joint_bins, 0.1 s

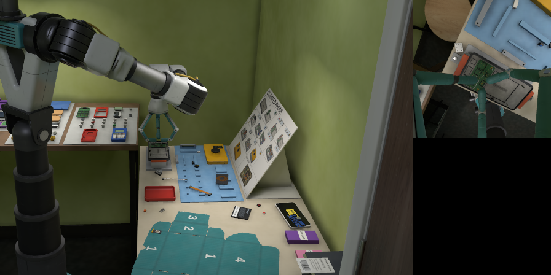R joints 57 31 -71 83 -119 88 8, 524 -92 842, 0 -2 -100, -76 -65 1, 20, tips 0 -17 166, 14 8 166, -14 8 166. Torso joints 462. Base. Camera -912 -1261 1677, 77 50 -39, 56 -82 4

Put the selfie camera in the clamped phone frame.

128 128 128 128 128 128 128 38 128 128 128 128 128 128 128 128 128 128 128 128 128
